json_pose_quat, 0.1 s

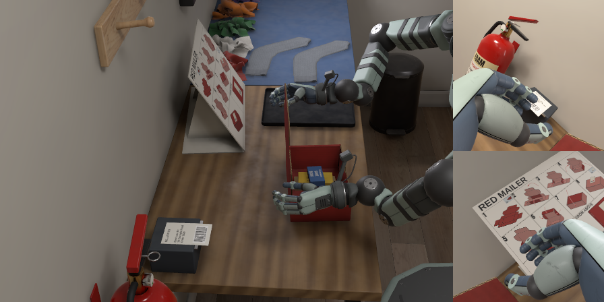R 581 -187 179, 81 57 -15, 58 -82 0, 30, tips 13 18 104, 18 61 105, 3 61 105, -10 61 102. L 585 227 178, 81 -57 -13, -58 -82 0, 30, tips 13 -18 105, 17 -60 106, 3 -61 105, -10 -61 102. Base. Camera 634 1405 1105, 5 -82 -57, -100 -3 -5
{"right": {"position": [0.581, -0.187, 0.179], "rotation": [0.197, -0.722, -0.228, -0.623], "gripper": 0.030, "thumb": [0.013, 0.018, 0.104], "index": [0.018, 0.061, 0.105], "middle": [0.003, 0.061, 0.105], "ring": [-0.010, 0.061, 0.102]}, "left": {"position": [0.585, 0.227, 0.178], "rotation": [0.199, 0.718, -0.228, 0.627], "gripper": 0.030, "thumb": [0.013, -0.018, 0.105], "index": [0.017, -0.060, 0.106], "middle": [0.003, -0.061, 0.105], "ring": [-0.010, -0.061, 0.102]}, "base": [0.000, 0.000, 0.000]}

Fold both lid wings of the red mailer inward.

{"right": {"position": [0.582, -0.186, 0.180], "rotation": [0.197, -0.722, -0.229, -0.622], "gripper": 0.031, "ring": [-0.010, 0.062, 0.102]}, "left": {"position": [0.583, 0.221, 0.179], "rotation": [0.198, 0.718, -0.228, 0.627], "gripper": 0.029}, "base": [0.000, 0.000, -0.001]}
